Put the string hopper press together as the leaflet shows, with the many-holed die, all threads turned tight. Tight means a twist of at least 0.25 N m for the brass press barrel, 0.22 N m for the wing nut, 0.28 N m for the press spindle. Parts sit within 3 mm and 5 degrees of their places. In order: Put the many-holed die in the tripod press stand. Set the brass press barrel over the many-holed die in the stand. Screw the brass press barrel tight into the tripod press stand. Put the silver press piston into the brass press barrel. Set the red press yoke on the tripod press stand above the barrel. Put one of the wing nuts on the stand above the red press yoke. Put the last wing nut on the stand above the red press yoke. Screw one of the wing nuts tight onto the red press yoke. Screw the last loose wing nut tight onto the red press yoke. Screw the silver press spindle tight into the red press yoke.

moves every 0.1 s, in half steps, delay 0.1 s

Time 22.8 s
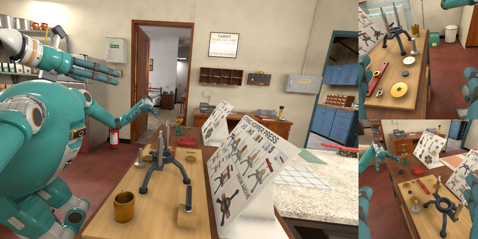C512 R443502372548528583587493452126t500425646i512574647m488574647e407557304 L454554492508526404402517496126t500575645i512426647m488426647e392586551

hold
R498494500 L500492500
R496480499500500498500e511484506 L500478500500500498500e498478502
R496462499e516470510 L498460500e494456501
R496448499502500498500e509456509 L498446500e494442501
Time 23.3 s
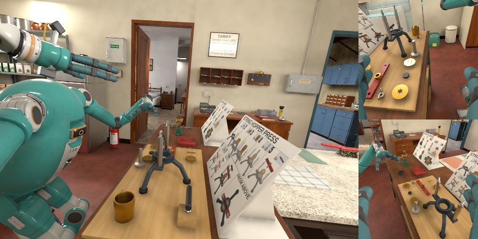C512 R442497372548528583587492452126t500425646i512574647m488574647e409553305 L454548492508526404402518497126t500575645i512426647m488426647e392581552

R496446499e505450505 L498444500502500498500e496442501
R496452499e503454506 L498452500e494446499
R498456500500500498500e499458506 L500456500e491448495
R500458500e495460507 L500458500e489448494
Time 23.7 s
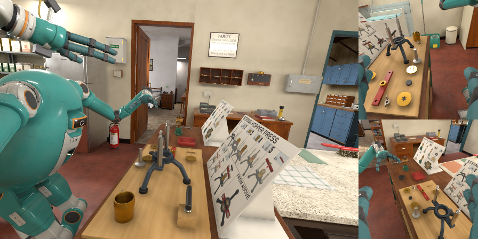C512 R441486372548527583587491452126t500425646i512574647m488574647e410542306 L454536492509526404402520497126t500575645i512426647m488426647e391569552

R500460498e491460506 L500460500e487446494
R500464500e489464506 L500466500e485448492
R504474501500502502500e485470508 L502476502498500502500e482452491
R510490500499502504500e483484509 L504494501499500504500e480462489
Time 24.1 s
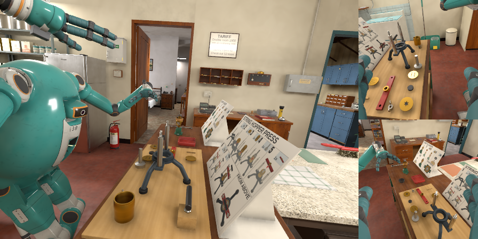C512 R441478372548527583587491452126t500425646i512574647m488574647e408536307 L453529492508526404402519497126t500575645i512426647m488426647e389560550

R512504502499500504500 L504510501
L502510500500498502500
hold
hold
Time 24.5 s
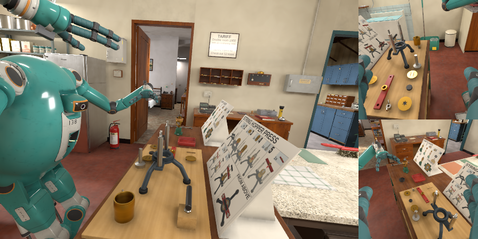C512 R443479373548528583587493452126t500425646i512574647m488574647e407534308 L454530492508525404402517496126t500575645i512426647m488426647e386556549

hold
B501499498
B507494490
B515486478
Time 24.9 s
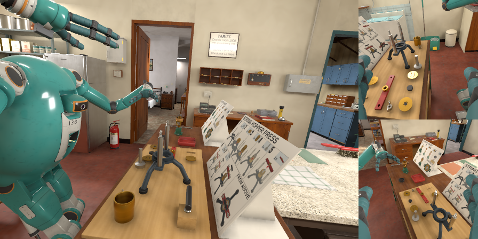C512 R443478372549528583587493451126t500425646i512574647m488574647e406534308 L455530491508526404402517497126t500575645i512426647m488426647e386556549

B523477466
B529471457
B533468453
B533468452
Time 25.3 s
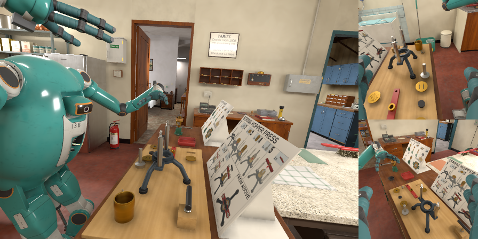C512 R449479350559528576580493440126t500425646i512574647m488574647e404534291 L476530466495526403402517509126t500575645i512426647m488426647e416556532

B530471455
B525476462
L496498503 B518483473
B510491485
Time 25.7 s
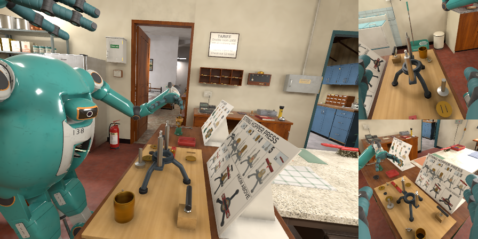C512 R452479330567528569573493432126t500425646i512574647m488574647e401534279 L491530443485526405404517520126t500575645i512426647m488426647e436555518

hold
hold
L496498503500500500500
R500500498
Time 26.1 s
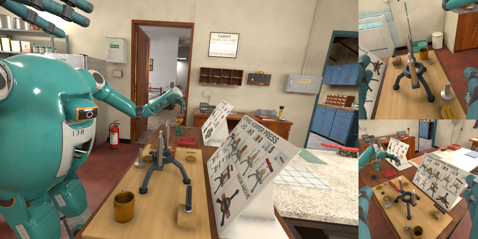C512 R451478329568528568572493431126t500425646i512574647m488574647e399534276 L492530441483526405404517522126t500575645i512426647m488426647e441555514

hold
L502500500
hold
hold
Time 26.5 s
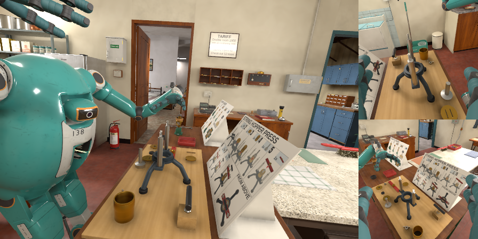C512 R451478329568528568572493431126t500425646i512574647m488574647e399534276 L492530441483526405404517522126t500575645i512426647m488426647e441555514

hold
R502516502498500502500t500504500i500496500m500496500 L508514501508498499500t500496500i500504500m500504500
R505536507497500505500t500512500i500488500m500488500 L514530502515496496500t500488500i500512500m500512500
R510556511493502509500 L520538501523492492500t500488500i500512500m500512500
R512570512492502511500t500510499i500489499m500489499 L523542502529490491500t500490500i500511500m500511500
